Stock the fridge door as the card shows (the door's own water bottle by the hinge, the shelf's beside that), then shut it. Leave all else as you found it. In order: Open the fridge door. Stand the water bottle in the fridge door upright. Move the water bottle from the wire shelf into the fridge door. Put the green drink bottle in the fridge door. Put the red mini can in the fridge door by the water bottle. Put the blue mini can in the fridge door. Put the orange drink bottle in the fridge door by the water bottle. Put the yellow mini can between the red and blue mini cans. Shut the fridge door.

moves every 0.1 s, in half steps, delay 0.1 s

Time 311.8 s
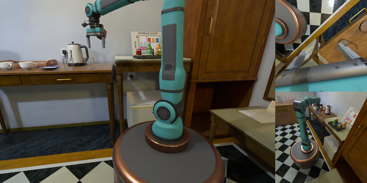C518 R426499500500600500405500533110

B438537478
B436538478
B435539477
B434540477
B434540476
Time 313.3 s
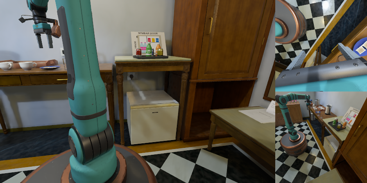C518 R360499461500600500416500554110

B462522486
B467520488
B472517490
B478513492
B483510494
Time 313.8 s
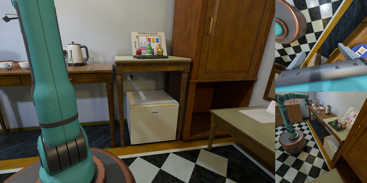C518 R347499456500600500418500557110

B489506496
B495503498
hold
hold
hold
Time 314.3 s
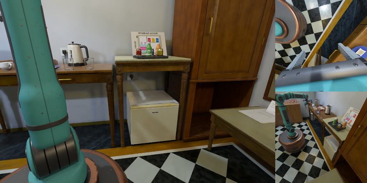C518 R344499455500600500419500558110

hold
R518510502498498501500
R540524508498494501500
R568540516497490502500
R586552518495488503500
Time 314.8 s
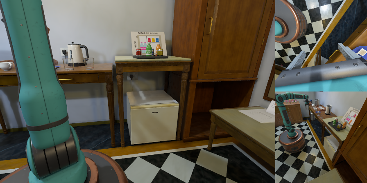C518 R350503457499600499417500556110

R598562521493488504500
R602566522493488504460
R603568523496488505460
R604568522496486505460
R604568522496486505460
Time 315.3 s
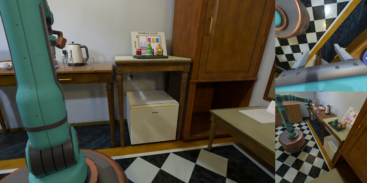C518 R372518462495600493412499547068

R604568521496488505460
R603568522496488506460
R603568521497488508472
R602568521499488507500
R602570523499488507500
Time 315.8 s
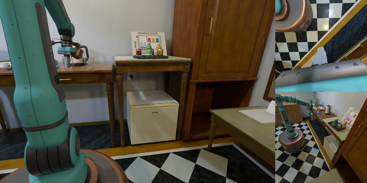C518 R395533467490599489408495539000

R601570523500488506500
R601570527501490508500
R602570526504492509500
R601570528503492509500
R600572527505494509500
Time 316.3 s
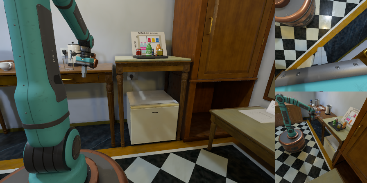C518 R417550473484598489406488531000

R600572528507496508500
R598572532509498508500
R599570534510500505500
R599570536512500505500
R599570536514502504500
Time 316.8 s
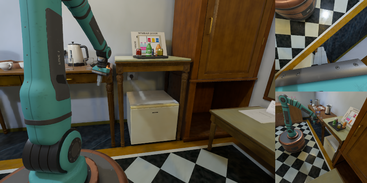C518 R439566481478597494406481529000

R600568538514502504500
R600568541516504504500
R599566545517504501500
R601566549519506500500
R600564553518506499500
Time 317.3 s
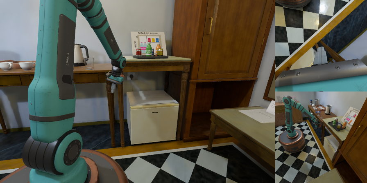C518 R461582490475597506408474529000

R599564555518504497500
R598560559519502494500
R596558565521500493500
R593556572522496491500
R590554578522490489500
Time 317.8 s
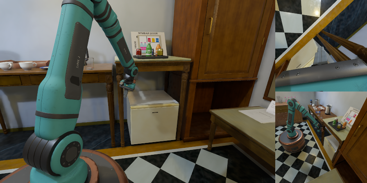C518 R480594502477596519407473527000

R586550586523484485500
R580546591525480484500
R574540597525476481500
R567536598523472478500
R558534600521470475500
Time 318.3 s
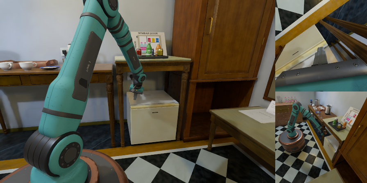C518 R500606523485593533402482507000

R551534599520470475500
R538542595518472478500
R525552587513476480500
R513556569509482487500
R504550551505490491500
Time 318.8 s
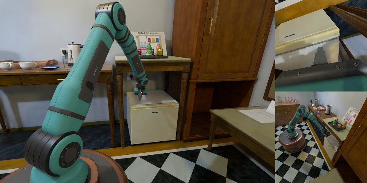C518 R509617543492591541401498486000

R498532528
R498512512
hold
hold
hold
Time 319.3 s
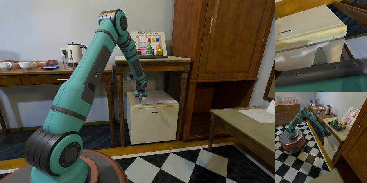C518 R509621546493591542401500484000

hold
hold
hold
R500494498
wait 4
E501505
E501515
E501522
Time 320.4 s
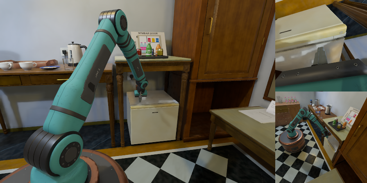C518 R509621546493591542401500484000

E500520
hold
hold
hold
hold
hold
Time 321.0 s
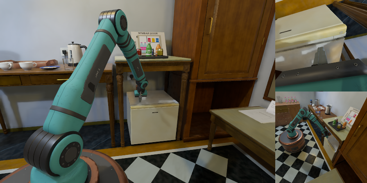C518 R509621546493591542401500484000

hold
R492502501
R484510501
R473518504
R468524507500498500500
R468526507
R475524506
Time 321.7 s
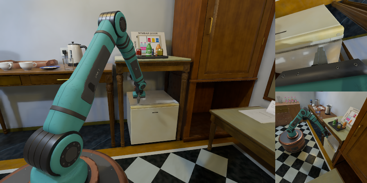C518 R504626548493591541401500483000

R486520502
R494516497502500500500
R499514492
R500510488
R503508484
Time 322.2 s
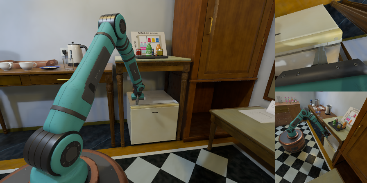C518 R502629547493590542401500483000

R503508480
R505506472
R504508462
R507508448
R509506437
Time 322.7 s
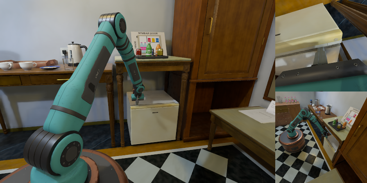C518 R502629543493590544401500483000

R516506432
R520504428
R527504413
R535502402
R545502392
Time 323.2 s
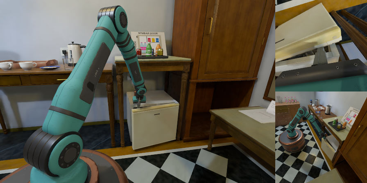C518 R506629529493590542401500483000

R554502384
R563502381
R571502380
R579502384
R586502389
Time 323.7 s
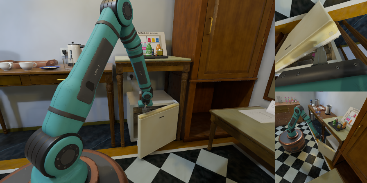C518 R520629501493590542401500483000

R591502396
R596502401
R603502408
R608502413
R615502422
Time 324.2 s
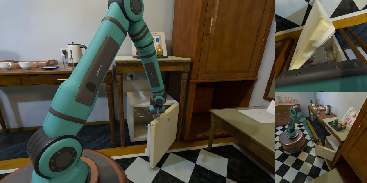C518 R542630480493590542401500483000

R618502429
R624502438
R627502445
R630502453
R632502462
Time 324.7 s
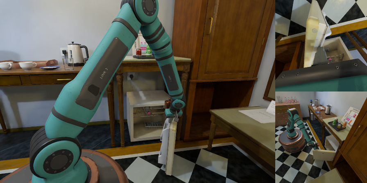C518 R566630467492590542401500483000

R633502472
R631502480
R628502487
R623502495
R611502501
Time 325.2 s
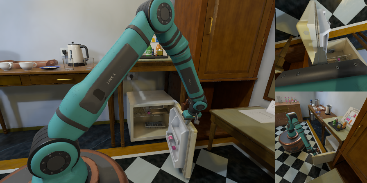C518 R597630461493590542401500483000

R603502505
R590502507
R580502510
R565502511
R555502511
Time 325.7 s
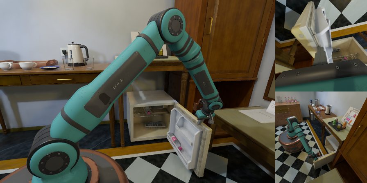C518 R617630462493590542401500483000

R541502509
R527502507
R517502505
R511502504
R511502504
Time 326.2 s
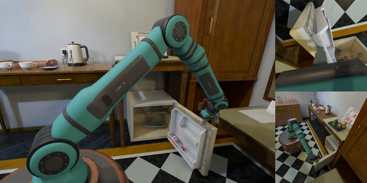C518 R624630464493590542401500483000

R510502504
R510502504
R508502503
R508502503
R508500503
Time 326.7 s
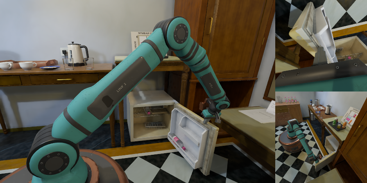C518 R627630464493590542401500483000

R506494501
R504488501
R500476500
R490466500
R466462496
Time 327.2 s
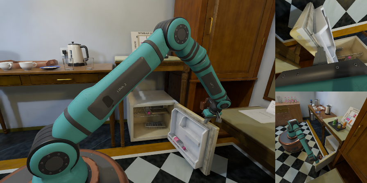C518 R627627464492590542401500483000

R441468492
R417474488
R399486487502502500500
R386502491504506501500
R380518492506510501500
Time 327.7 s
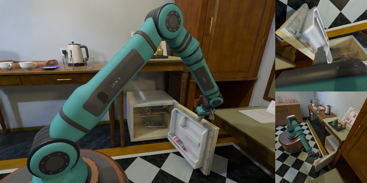C518 R609623462493590543401500485000

R379532496506514501500
R386542494506516501500
R402540495506516501500
R424534493504512500500
R454520493502508500500
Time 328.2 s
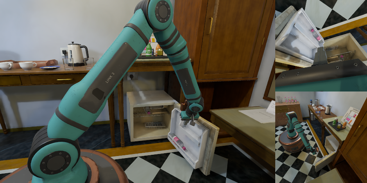C518 R586632461498588548400500496000

hold
hold
hold
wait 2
R498496502
R498496504
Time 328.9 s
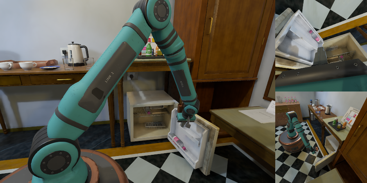C518 R584633461499588548400500497000

hold
hold
hold
R502502498498508502500
R506510496496516504500
R510518494494528504500
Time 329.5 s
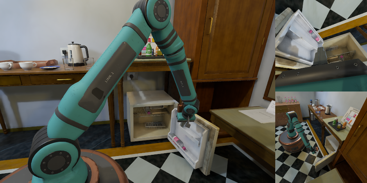C518 R584633461499588547400499500000

R512522492494534504500
R514526491492540504500
R513526490493542507500
R513528492493544505500
R510526491495544505500
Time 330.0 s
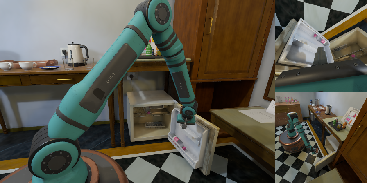C518 R587639459508591542404496527000

R508526493495544504500
R508526493495544504500
R505526496495544504500
R503526496498544505500
R501526497499544506500
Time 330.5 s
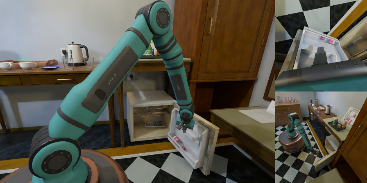C518 R589645458517592534419493558000

R500526497501544504500
R500524500500544503500
R499524501501546501500
R497526503503544503500
R495528504503544502534
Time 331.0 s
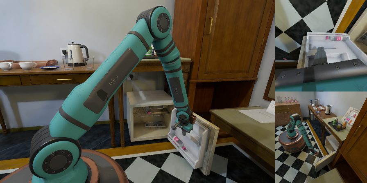C518 R589652458524593528443491582000

R495528504503544499500
R496526507503546495500
R496526509507544494500
R496528511508544495500
R496528513511542497500
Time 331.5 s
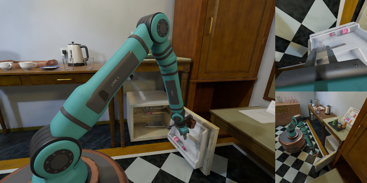C518 R589658460534592521474488596034

R494528515515542497500
R495528519517542497500
R496530520517542496500
R497530524516542497500
R498528524518542498500
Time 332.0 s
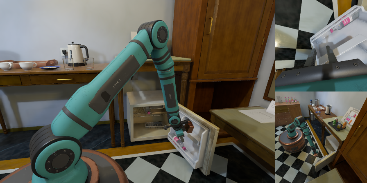C518 R588664463541589519502479598034

R498530526520540496500
R500528528521540495500
R501530533523538495500
R503530532524538496500
R503530533524536496500
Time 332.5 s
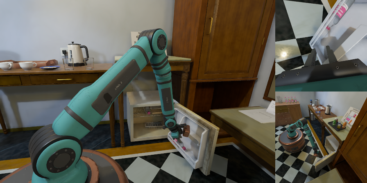C518 R588671469549585518530464588034

R504530535526536494500
R505528538526536494500
R508530539528536496500
R509530539528534496500
R511532542530532497500
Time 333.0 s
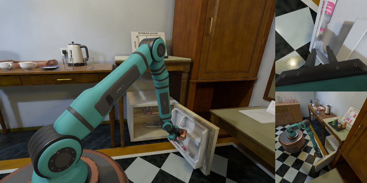C518 R590679478558579519553446565034

R515532545531532497500
R520536545531530497500
R526540546530530497500
R529546544527526497500
R536550540522520499500
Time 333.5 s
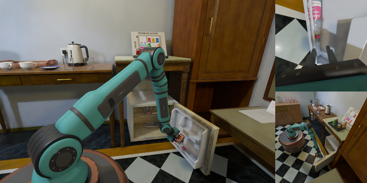C518 R594688488564573522564433537034

R541552533513512500500
R537548524508506502500
R530538517
R518520509
R507508503500500500500
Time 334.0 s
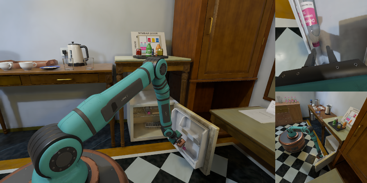C518 R601698494566572523567430526034

R502498501
hold
hold
hold
R506502500499500502500
R513508501
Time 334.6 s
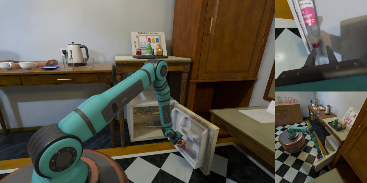C518 R603700495565572523567431526034

R519516501498500506500
R523520502498500506500
R523522502497500507500
R522524504497500507500
R518522505496500509500
